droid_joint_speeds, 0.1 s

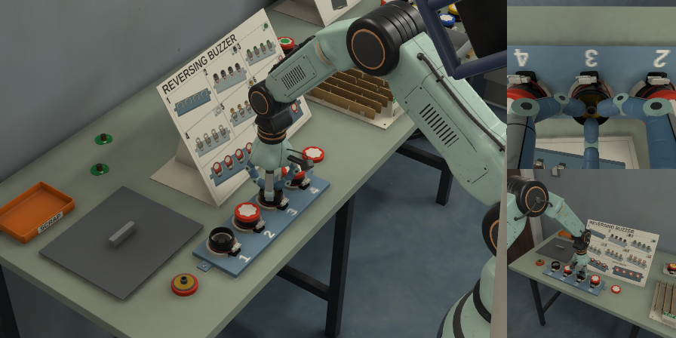R joints 9 43 88 1 41 -70, 539 -89 844, 0 -1 -100, 49 87 -1, 17, tips 0 -17 132, 14 8 132, -14 8 132. Torso joints 277. Base. Camera -231 1038 1996, 46 -63 -62, -81 -59 1

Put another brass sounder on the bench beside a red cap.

[0.00, 0.00, 0.01, 0.00, -0.01, 0.00, 0.89, 0.000, 0.020, -0.005, -0.021, -0.013, -0.003, 0.023, -0.007, -0.001, 0.000, 0.000, 0.000, 0.00]
